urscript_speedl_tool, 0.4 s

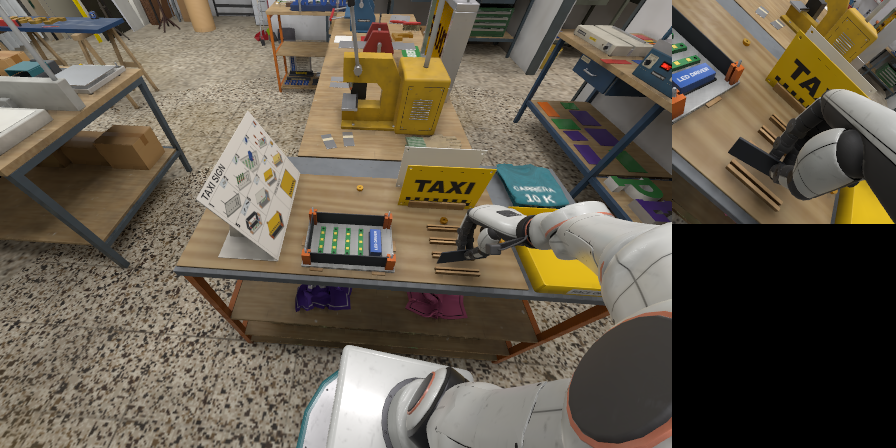R 356 584 385, 0 100 1, -11 -1 99, 0, tips 21 56 176, 34 75 178, 8 76 177, -14 59 80, -31 59 73. Base. Head 11 51. Camera 708, 0 78 63, 100 0 0

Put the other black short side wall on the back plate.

speedl(in_tool([0.084, 0.054, -0.071, -0.01, 0.00, -0.67]), a=5)
rq_move(255)
set_thumb([0.000, 0.000, 0.000])
set_index([0.000, 0.000, 0.000])
set_middle([0.000, 0.000, 0.000])
set_ring([0.000, 0.000, 0.000])
set_little([0.000, 0.000, 0.000])
set_base([0.000, 0.000, 0.000])
set_head([0.00, 0.00])
